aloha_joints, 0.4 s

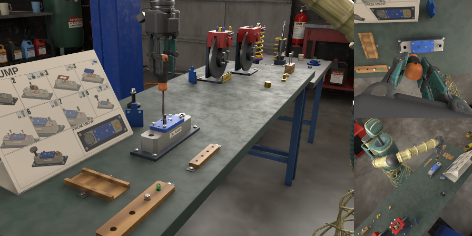R joints 127 0 68 77 131 80 95, 715 240 251, 1 0 -100, -47 -88 -1, 31. Torso joints 468. Camera 326 1094 453, 35 -87 -36, -93 -38 0
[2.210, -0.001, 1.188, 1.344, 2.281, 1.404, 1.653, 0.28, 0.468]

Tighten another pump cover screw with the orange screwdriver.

[2.115, 0.024, 1.323, 1.339, 2.150, 1.495, 0.858, 0.20, 0.469]
